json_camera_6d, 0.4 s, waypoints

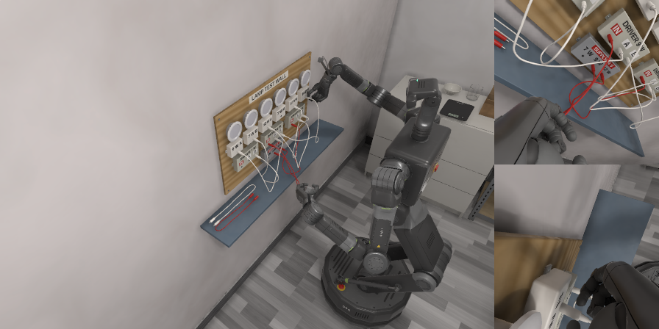R 325 -352 1785, -78 61 15, 39 28 88, 9, tips 18 30 107, 18 64 108, 7 44 74, -10 40 66, -22 39 60. L 302 93 1567, 59 -46 66, 78 11 -62, 9, tips 18 -30 106, 17 -65 108, 6 -43 74, -10 -40 66, -21 -39 60. Base. Camera 2149, -5 -73 -68
{"right": {"position": [0.325, -0.352, 1.785], "rotation": [-0.501, -0.739, 0.450, 0.385, 0.276, 0.881], "gripper": 0.009, "thumb": [0.018, 0.030, 0.107], "index": [0.018, 0.064, 0.108], "middle": [0.007, 0.044, 0.074], "ring": [-0.010, 0.040, 0.066], "little": [-0.022, 0.039, 0.060]}, "left": {"position": [0.302, 0.093, 1.567], "rotation": [-0.214, -0.883, -0.417, 0.776, 0.106, -0.622], "gripper": 0.009, "thumb": [0.018, -0.030, 0.106], "index": [0.017, -0.065, 0.108], "middle": [0.006, -0.043, 0.074], "ring": [-0.010, -0.040, 0.066], "little": [-0.021, -0.039, 0.060]}, "base": [0.000, 0.000, 0.000]}

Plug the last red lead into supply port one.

{"right": {"position": [0.395, -0.347, 1.762], "rotation": [-0.520, -0.754, 0.402, 0.331, 0.256, 0.908], "gripper": 0.009, "thumb": [0.018, 0.029, 0.107], "index": [0.017, 0.064, 0.108], "middle": [0.007, 0.044, 0.075], "ring": [-0.010, 0.040, 0.066], "little": [-0.021, 0.039, 0.059]}, "left": {"position": [0.195, 0.134, 1.570], "rotation": [0.091, -0.982, -0.169, 0.788, 0.174, -0.590], "gripper": 0.010, "thumb": [0.018, -0.029, 0.106], "index": [0.017, -0.065, 0.107], "middle": [0.006, -0.043, 0.074], "ring": [-0.010, -0.040, 0.066], "little": [-0.021, -0.039, 0.060]}, "base": [0.000, 0.000, 0.000]}
